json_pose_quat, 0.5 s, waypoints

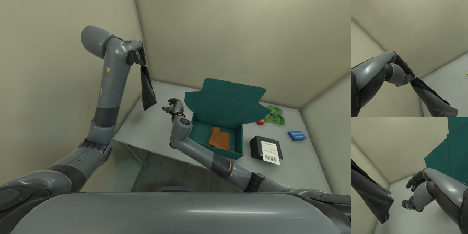R 558 46 192, 56 68 -47, 78 -63 0, 36, tips 17 21 123, 26 73 124, 6 73 125, -15 73 121. L 640 154 392, 34 -10 -94, -91 21 -35, 0, tips 15 -45 123, 24 -49 125, 6 -49 125, -13 -48 121. Base. Head 0 54. Camera 123 0 685, 58 0 -81, 0 -100 0
{"right": {"position": [0.558, 0.046, 0.192], "rotation": [0.221, -0.776, -0.368, -0.463], "gripper": 0.036, "thumb": [0.017, 0.021, 0.123], "index": [0.026, 0.073, 0.124], "middle": [0.006, 0.073, 0.125], "ring": [-0.015, 0.073, 0.121]}, "left": {"position": [0.640, 0.154, 0.392], "rotation": [0.104, -0.610, 0.772, -0.144], "gripper": 0.000, "thumb": [0.015, -0.045, 0.123], "index": [0.024, -0.049, 0.125], "middle": [0.006, -0.049, 0.125], "ring": [-0.013, -0.048, 0.121]}, "base": [0.000, 0.000, 0.000], "head": [0.001, 0.949]}

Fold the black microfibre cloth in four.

{"right": {"index": [0.026, 0.072, 0.124], "middle": [0.006, 0.073, 0.124]}, "left": {"rotation": [0.104, -0.611, 0.771, -0.144], "thumb": [0.022, -0.077, 0.105], "index": [0.022, -0.030, 0.115], "middle": [0.006, -0.037, 0.118], "ring": [-0.012, -0.049, 0.121]}}
